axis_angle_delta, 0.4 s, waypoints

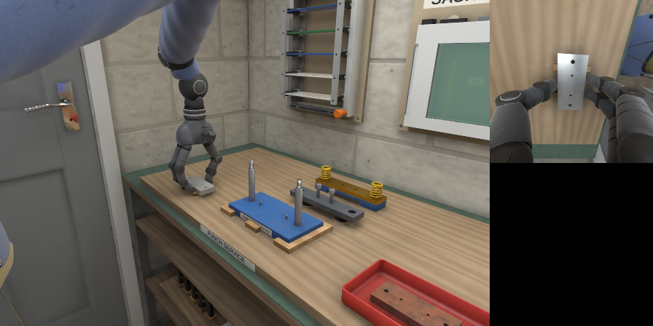R 588 311 814, -3 -1 -100, -94 -34 3, 52, tips 0 -38 176, 15 37 178, -15 37 178. Camera 450 -556 1170, 29 90 -34, 95 -32 -2

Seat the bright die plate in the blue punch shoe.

position: 0.0 0.0 -0.1; gripper: 2.9; thumb: 0.0 3.2 -1.0; index: 0.0 -2.6 -0.6; middle: 0.0 -2.6 -0.6
